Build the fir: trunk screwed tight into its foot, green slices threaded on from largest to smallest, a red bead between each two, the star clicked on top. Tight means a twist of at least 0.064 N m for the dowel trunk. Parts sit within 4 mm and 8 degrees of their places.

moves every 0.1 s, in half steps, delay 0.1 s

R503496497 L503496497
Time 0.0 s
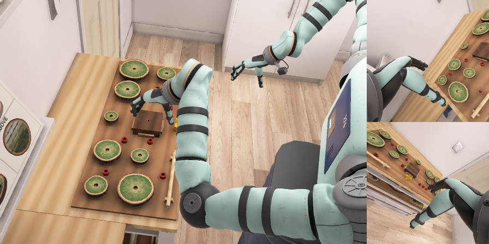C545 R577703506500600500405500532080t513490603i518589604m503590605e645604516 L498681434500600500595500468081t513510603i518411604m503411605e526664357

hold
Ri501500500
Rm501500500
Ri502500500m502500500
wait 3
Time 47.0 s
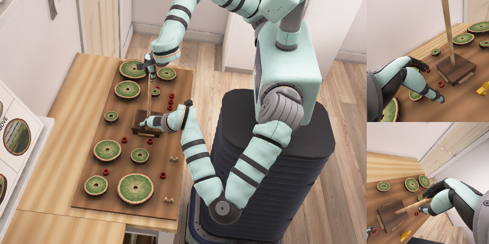C545 R494704504500600500460500591020t512523604i520556605m505556606e531637545 L502741478507593537598500481076t512505605i518416606m504417606e553726394

R503498503500400500500
R502498504498400499500
R503498503498398499500
R502498504498398499500
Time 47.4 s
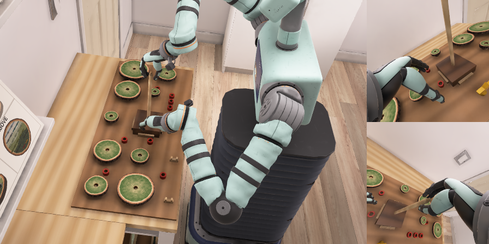C545 R494704504500600501407500536020t512523604i520556605m505556606e531634562 L502741478507593537598500481076t512505605i518416606m504417606e553726395

R502496504498400499500
R502498504498400499500
R502498504498398499500
R499498504498406499500
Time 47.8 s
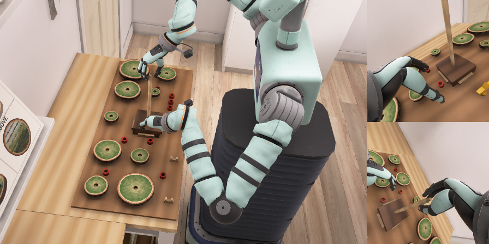C545 R494704504500600501409501459020t512523604i520556605m505556606e532639581 L502741478507593537598500482076t512505605i518416606m504417606e553726394

R497498503496442499500
hold
R502498501
hold
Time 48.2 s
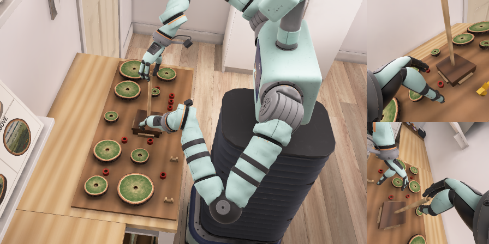C545 R494704504500600500429500429020t512523604i520556605m505556606e533645590 L502741478507593537598500482076t512505605i518416606m504417606e553726394

Rt500502500i500497500m500497500
R500498503500504500500t500505500i500495500m500494500
R500498503500506500500i500494500
R503496503500508500500t500504500i500494500m500494500
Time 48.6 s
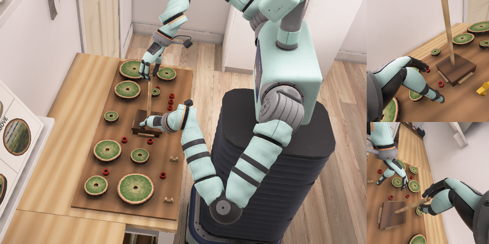C545 R494704504500600500428500431014t512526604i520553606m505553606e533645590 L502741478507593537598500482076t512505605i518416606m504417606e553726394

R504496501500512500500t500504500i500494500m500494500
R503498500500516500500t500504500i500499499m500494499
R503498500500526500500t500504500i499500499m500494499
R504498501501560498500t501502499i499497499m500498499
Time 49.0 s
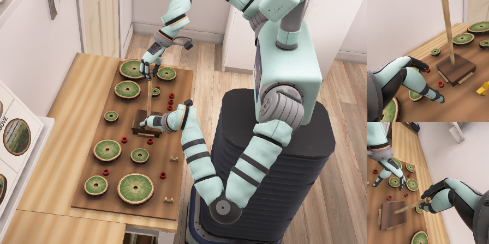C545 R494703504500600500421500439006t512529605i521549606m506547606e533643589 L502741478507593537598500482076t512505605i518416606m504417606e553726394

R503498500503592500500t501506497i499493498m500497498
R503498500502606501500t502510496i498490498m499497498
R503498500500608503500t502512496m499496498
R503498500502608501500
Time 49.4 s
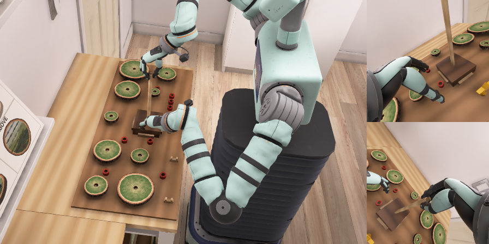C545 R494704504501600499400501503003t511530604i520548606m505544604e532637576 L502741478507593537598500482076t512505605i518416606m504417606e553726394

R503498500502610501500e495496398
R503498500502610501500i499492497
R502500501503610500500t504511496m500498499
R502498501503608500500
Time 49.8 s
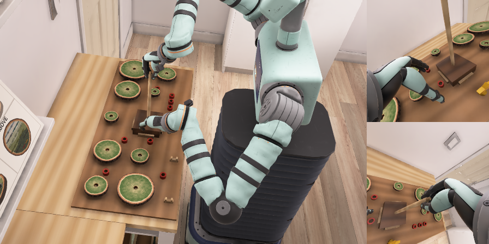C545 R494704504500600499428501569002t511531604i520548606m505543604e531634556 L502741478507593537598500482076t512505605i518416606m504417606e553726394

R502498501502608501500
R502500501500608500500
R502500501500608500500
R502498504500608500500t505511497i497491497m501500500e490548468
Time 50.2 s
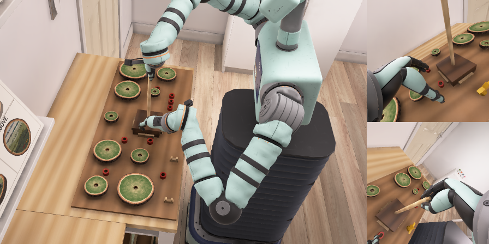C545 R494704504500600500513500599001t510531603i521547606m505543604e531640540 L502741478507593537598500482076t512505605i518416606m504417606e553726395

R502498504500608500500
R500500503500608500500
R503500503499606502500
R503500505499606502500
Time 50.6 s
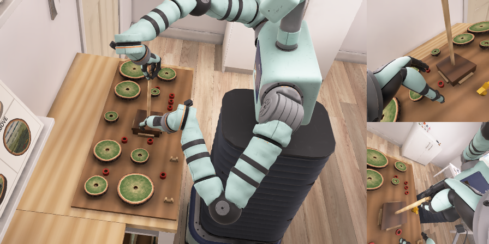C545 R493704504500600501576500565001t511532604i521548606m505543604e528649536 L502741478507593537598500482076t512505605i518416606m504417606e553726395

R502500507498608499500
R502500507498608499500e471566603
R502500507497608500500t506510496i497490496
R501500506497610500500
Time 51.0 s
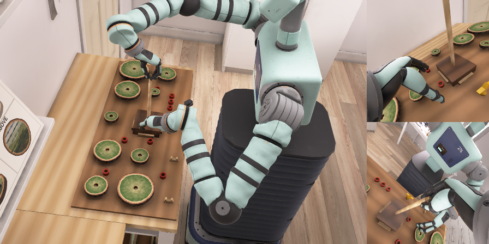C545 R494704504500600501598500480001t511532604i521548606m506543604e522660553 L502741478507593537598500482076t512505605i518416606m504417606e553726394

R502500504497610500500
R505500504497610500500
R505498504496610502500
R502498504497610503500e523560573
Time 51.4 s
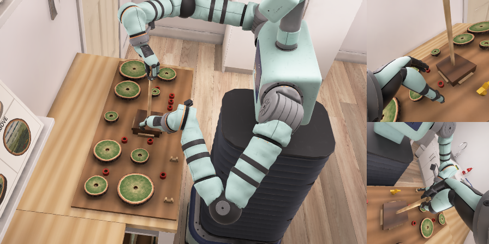C545 R494704504500600502550501414001t511531604i521548606m506543604e522675576 L502741478507593537598500482076t512505605i518416606m504417606e553726394

R502500504497608500500
R503500503496608502500t506511496m500501501
R504498501497602503500
R504498501497562503500
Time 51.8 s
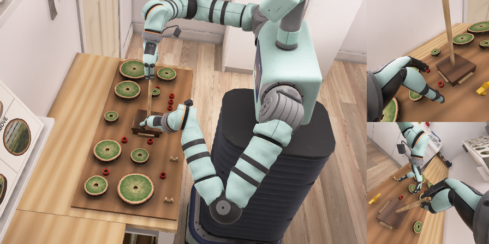C545 R494704505501600501471501404001t512532603i521548606m505543604e526684589 L502741478507593537598500481076t512505605i518416606m504417606e553726394

R503498500499520502500
R502498501499504502500
R502498501499500502500
Rt504508497i498492497
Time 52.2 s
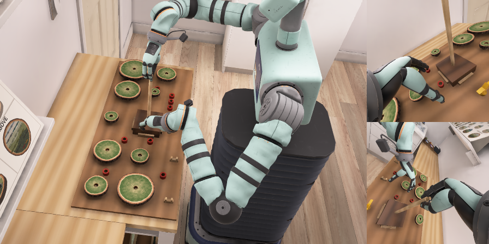C545 R494704504500600500454500411002t512531604i521548606m505543604e527684590 L502741478507593537598500482076t512505605i518416606m504417606e553726394

R504496501500494500500t501503499i499497499
R503496503500482500500t500499500i500501500
R502496501502448501500t500499500i500501500m500502500
R502496501502416501500t500498500i500501500m500503500
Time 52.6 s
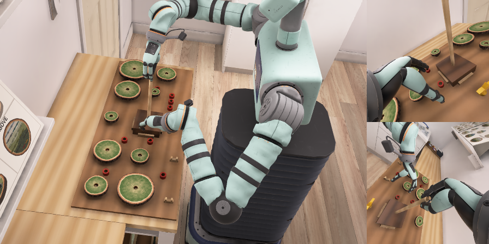C545 R494704505500600500465500406004t512530604i521550606m505544604e527684591 L502741478507593537598500482076t512505605i518416606m504417606e553726394

R502498501500402500500t500497500i500502500m500504500
R502498501500398500500t500494500i500506499m500509500
R503496500500398500500t500494501i499507499m500512501
R503494500499398502500i499505499m500513501
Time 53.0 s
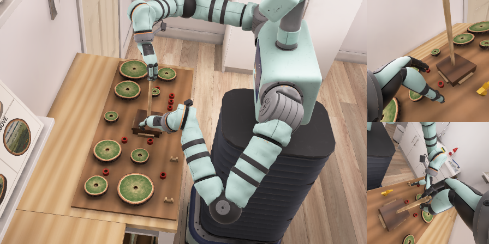C545 R494704505500600501528501404010t512528604i521553606m505548604e524680583 L502741478507593537598500482076t512505605i518416606m504417606e553726394

R503496500499398502500t501497501i499501500
R501498498500398500500m500501500
R500496500502398501500
R503496500500398503500m500497500
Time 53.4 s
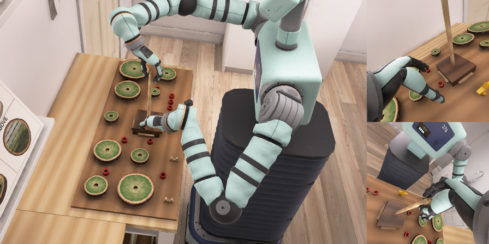C545 R494704504501600499592499461022t513523605i520557606m505559605e521667565 L502741478507593537598500482076t512505605i518416606m504417606e553726394

R504496501500398503500m500498500
R503496503502398504500
R503496503503398503500
R505498504503396503500
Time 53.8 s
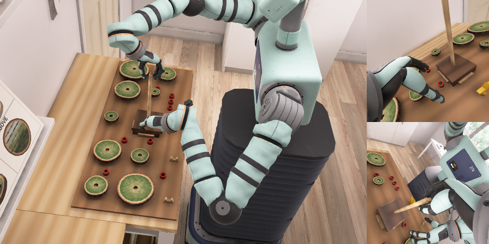C545 R493704504500600499593500536021t513522605i520557606m505556605e525654544 L502741478507593537598500482076t512505605i518416606m504417606e553726394

R505500504503396503500
R503500505502396501500
R503498505502398501500e510466516
R505496504502400501500
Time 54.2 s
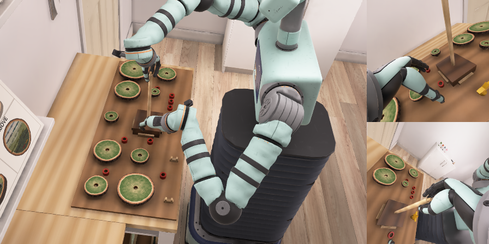C545 R494704504501600500540500592021t513522605i520557606m505556605e530645536 L502741478507593537598500482076t512505605i518416606m504417606e553726395

R503496503499398502500
R503496503499398502500
R503496503500400500500
R503496503500400500500
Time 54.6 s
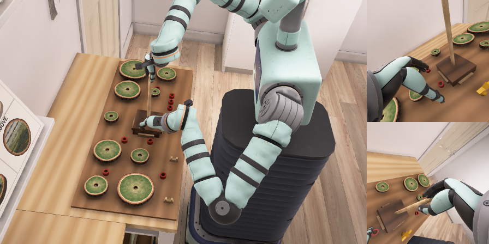C545 R494704504500600500463500593021t513522605i520557606m505556605e531637545 L502741478507593537598500482076t512505605i518416606m504417606e553726394

R503498503500400500500e495492576
R503498503498400499500
R502498504498402499500
R502498504498402499500
